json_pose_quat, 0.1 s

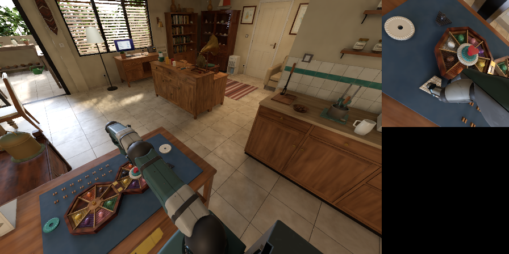R 781 -24 936, 62 -9 -78, -77 13 -63, 0, tips 59 46 115, 21 45 119, 5 40 64. Base. Camera 2 113 1650, 57 -55 -61, -70 -72 0
{"arm": {"position": [0.781, -0.024, 0.936], "rotation": [0.217, -0.612, 0.718, -0.251], "gripper": 0.000, "thumb": [0.059, 0.046, 0.115], "index": [0.021, 0.045, 0.119], "middle": [0.005, 0.040, 0.064]}, "base": [0.000, 0.000, 0.000]}

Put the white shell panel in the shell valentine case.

{"arm": {"position": [0.782, -0.023, 0.923], "rotation": [0.219, -0.610, 0.719, -0.252], "thumb": [0.059, 0.047, 0.114]}, "base": [0.000, 0.000, -0.001]}
